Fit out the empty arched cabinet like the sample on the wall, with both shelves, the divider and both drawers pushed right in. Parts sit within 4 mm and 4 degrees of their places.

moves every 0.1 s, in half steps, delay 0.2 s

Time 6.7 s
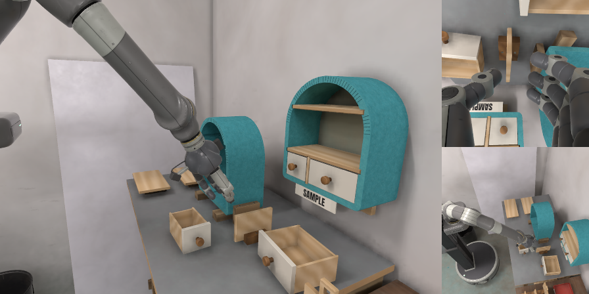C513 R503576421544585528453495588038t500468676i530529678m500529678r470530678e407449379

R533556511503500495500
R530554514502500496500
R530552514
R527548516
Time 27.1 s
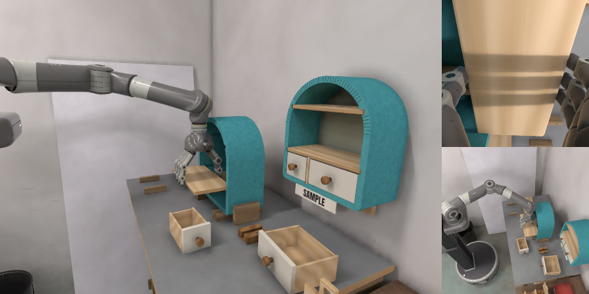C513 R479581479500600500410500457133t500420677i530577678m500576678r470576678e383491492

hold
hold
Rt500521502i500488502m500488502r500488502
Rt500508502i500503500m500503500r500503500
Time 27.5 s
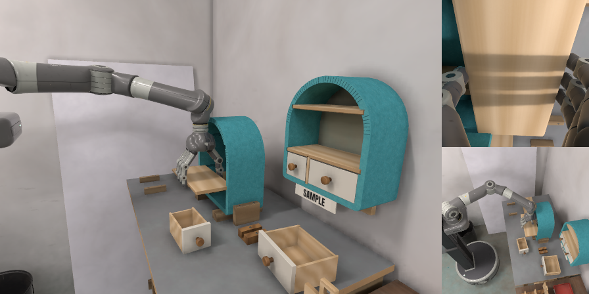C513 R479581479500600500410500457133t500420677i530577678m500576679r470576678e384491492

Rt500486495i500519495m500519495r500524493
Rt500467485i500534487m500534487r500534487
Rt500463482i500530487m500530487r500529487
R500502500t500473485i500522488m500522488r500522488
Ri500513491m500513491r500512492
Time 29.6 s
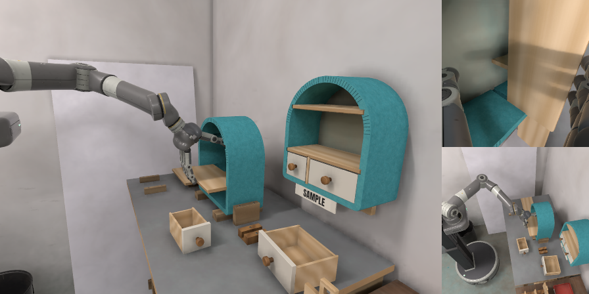C513 R490566484562572530435569469152t500405675i530598674m500598674r470598674e361490504

R531496518505500488500t500503501i500496502m500495502r500495502e507530496
R526500515e507524496
R518500509e506508498
R510500505502500499500m500499501
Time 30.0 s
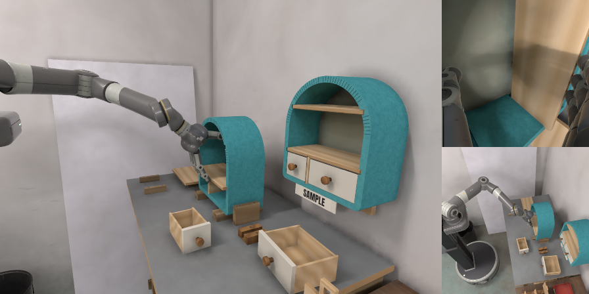C513 R497564488568565533442576472152t500408676i530594676m500594676r470594676e362495503

R504498502
hold
Rt500501500i500498501m500498501r500498501
hold
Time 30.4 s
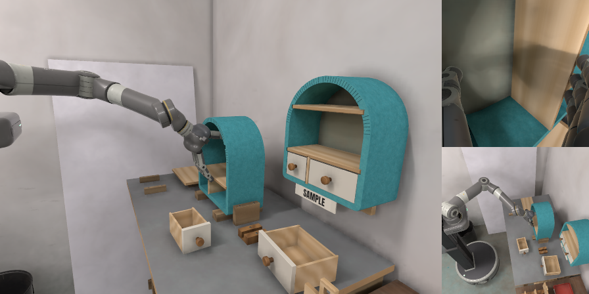C513 R498564488569565534442576472152t500408676i530594676m500594676r470593676e363495503

Rt500501501
Rt500503502i500497502m500497502r500497502
R503500500i500497502m500497502
R505500503
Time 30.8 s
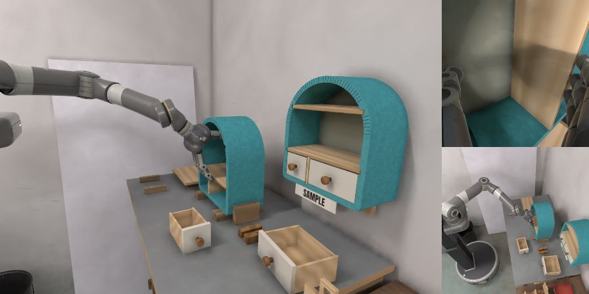C513 R498564488569565534442576472152t500409677i530592677m500592677r470592677e363495503

R505500503t500496498i500499500m500499500r500499500
R504500502i500499500
Rr500499500
Ri500499501r500499501
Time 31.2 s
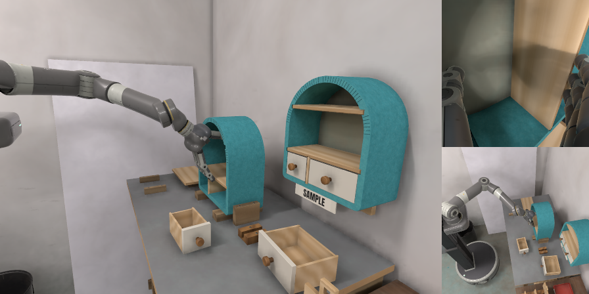C513 R499564488568565533442576472152t500409677i530592677m500592677r470592677e364495503

Ri500498501m500498501
Rr500498501e500496500
hold
Ri500498501
Re519424489
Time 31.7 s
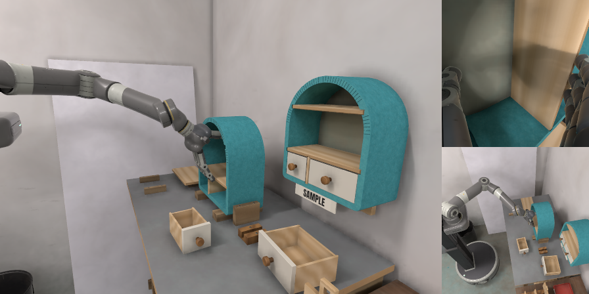C513 R499564488568565533441576472152t500407676i530592677m500592677r470592677e364494503

Ri500497502m500497502r500497501e531400481
Re527420480
Re523444481
Rm500496501e522448479
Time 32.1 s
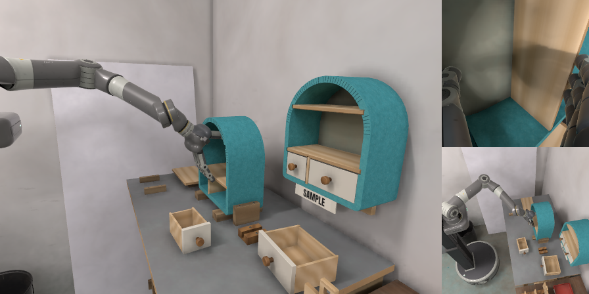C513 R499564488569565534442576472152t500407676i530592678m500592677r470592677e369479500

Ri500496501m500496501e520448478
Rr500497502e522454476
Re521456475
Re524458472
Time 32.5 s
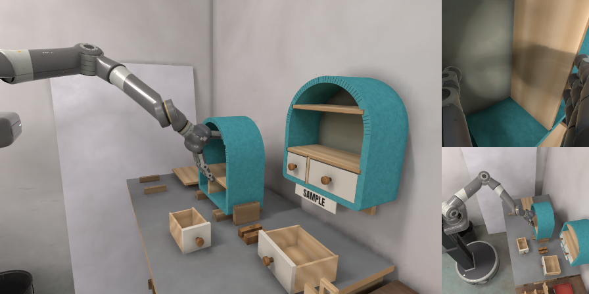C513 R499565488568565533442576472152t500407676i530591678m500591678r470591677e373468495

Re522458471
Rr500497501e522462471
Ri500496502e522466471
Rm500496502e521468469
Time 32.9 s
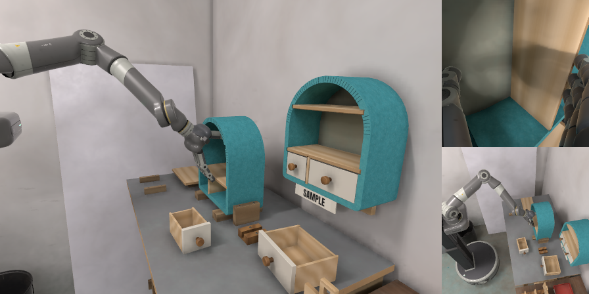C513 R499565488568565533442576472152t500407676i530591678m500591678r470591678e378459488

Rr500497501e521470469
Re521472469
Rr500497501e521474469
R501498502t500505500i500498500m500498500r500498500e518480472
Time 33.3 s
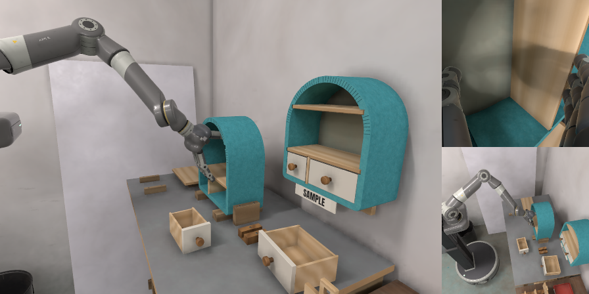C513 R499565488568565533441576472152t500407676i530591678m500591678r470591678e382451482

R492498496t500512500i500499500m500499500r500499500e504484486
R475496489t500512500e490488501
R449496477t500511500i500501500m500501500r500501500e474482509
R428496467t500508500e465476511
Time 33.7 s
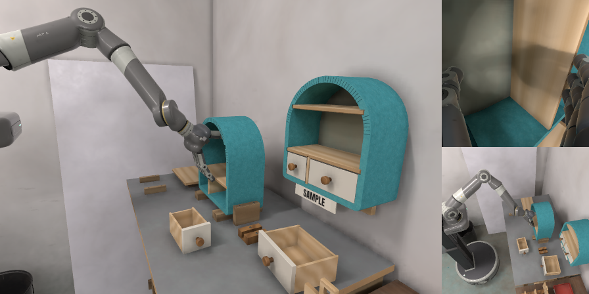C513 R498564488569565533442576472151t500415676i530590678m500590678r470590678e383447478

R417494458t500507500
R416496453500494497500
R424500444495478491500t500498500i500499500m500499500r500499500
R440506435489462483500t500499502i500495502m500495502r500495502
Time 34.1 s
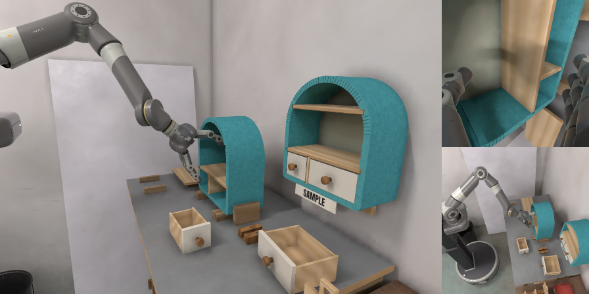C513 R482563480569564534442577472142t500425676i530591678m500591678r470591678e375442480

R471510438485448476500t500496500i500496500m500496500r500496500
R499514443481436471500t500504500i500489500m500489500r500489500
R512516443481428469500t500504499i500491499m500491499r500490499
R514516439480424467500i500491499m500491499r500490499
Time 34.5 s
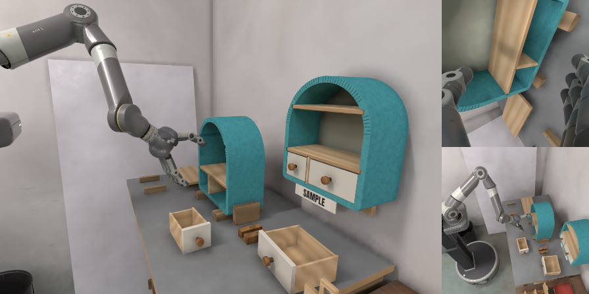C513 R471564468565558549466579449139t500424677i530586679m500586679r470586679e384449478

R514516436479422466500i500490499m500490499r500491499
R512516437479420466500t500502502i500497501m500497501r500497501
R512514437480420467500t500493500i500499500m500499500r500499500
R515514437480422467500t500499499i500498500m500498500r500498500
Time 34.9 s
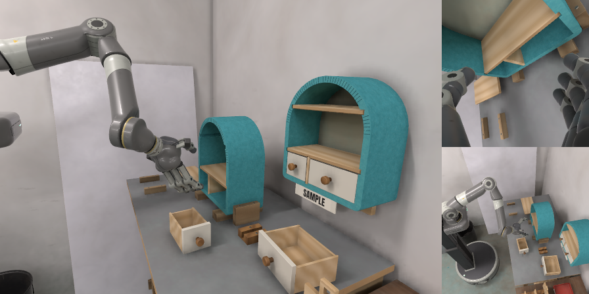C513 R473567456545555571521570432122t500427676i530572678m500572678r470572678e404461462

R515512437479420466500t500501498i500497499m500497499e549524409
R515512440476420465500t500503500i500500499m500500499r500499500e537526424
R515512443476422465500t500514501i500494501m500494501r500493501e529516426
R513512444477424467500t500501500i500499500m500499500r500499500e521510432
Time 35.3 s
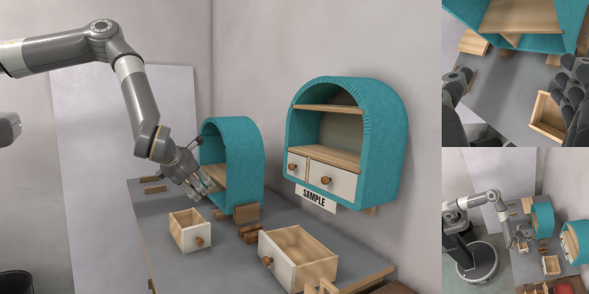C513 R476570441510561579578544456121t500427676i530571678m500571678r470570678e415466442

R513510444477424467500t500508501i500494501m500494501r500496501e514512451
R513510447477424464500t500495499i500502499m500502499r500503499e511514467
R513514450477426464500e506510482
R511518451477430467500e504508492
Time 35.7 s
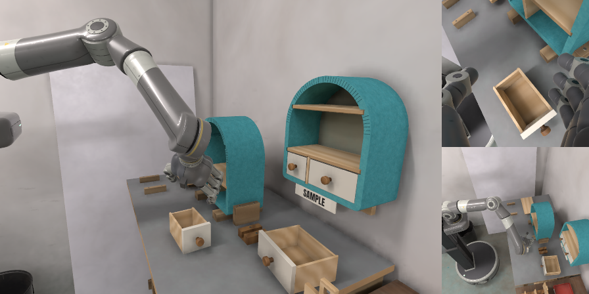C513 R478573430487572568598519498111t500433677i530567679m500567679r470567679e419469430

R509538461481444474500i500501500m500501500e506520498
R505562475487462482500e508538504
R502562487492480491500
R502542496
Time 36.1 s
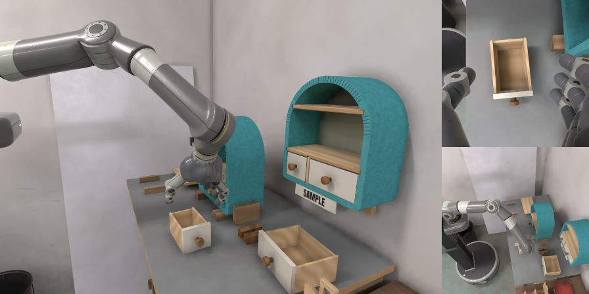C513 R480580420477585548590500543118t500428676i530570678m500570678r470570678e421474429

R500520500499500498500
hold
hold
hold
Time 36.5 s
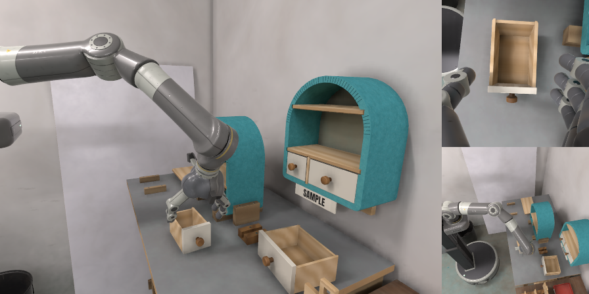C513 R480588419476586544588499548118t500428676i530570678m500570678r470570678e421478428

R497508500t500503500i500497500m500497500r500497500
R496518498t500506500i500495500m500495500r500495500
R496534498498500501500i500495500m500495500r500494500
R497546500t500503500i500495500m500495500r500495500
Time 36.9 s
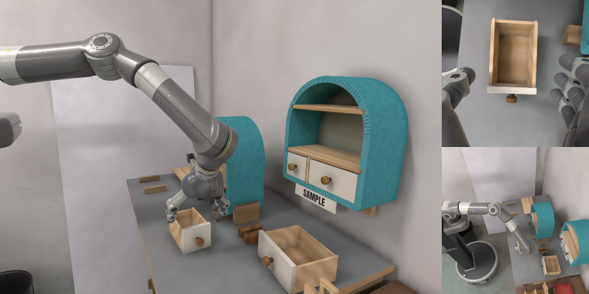C513 R480589419477587544588499548116t500429676i530569678m500569678r470569678e421479428

R498552501t500502500
R500548500r500498500
R500538500t500501500
R500524500t500503500i500497500m500497500r500496500
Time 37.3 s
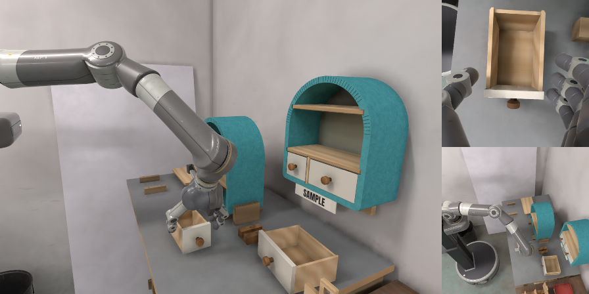C513 R479599419476587544588500548107t500433676i530563678m500563678r470563678e422487427

R500510500t500502500i500499500m500499500r500499500
R499504498500500500500
R500500500m500501500
hold
